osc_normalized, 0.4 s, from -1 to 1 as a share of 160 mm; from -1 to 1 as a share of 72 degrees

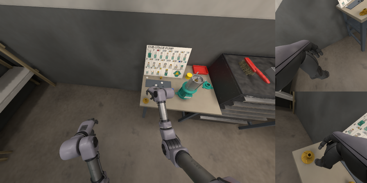R 570 -165 840, -4 16 -99, 93 36 2, 20, tips 15 22 124, 23 71 125, 5 43 74, -11 40 66, -27 38 59. L 346 262 915, -1 6 -100, -100 2 1, 59, tips 15 -10 125, 24 -84 126, 5 -84 125, -14 -85 122, -36 -84 109. Base. Camera 225 -9 1574, 48 -7 -87, -14 -99 0

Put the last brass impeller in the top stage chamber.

[0.002, 0.071, -0.052, 0.002, 0.015, 0.032, 0.58, 0.000, 0.000, 0.000, 0.000, 0.000, 0.000, 0.000, 0.000, 0.000, 0.000, 0.000, 0.000, 0.000, 0.000, 0.000, 0.000, 0.000, 0.000, 0.000, 0.000, 0.000, -0.25, 0.000, 0.000, 0.000, 0.000, 0.000, 0.000, 0.000, 0.000, 0.000, 0.000, 0.000, 0.000, 0.000, 0.000, 0.000, 0.000, 0.000, 0.000]
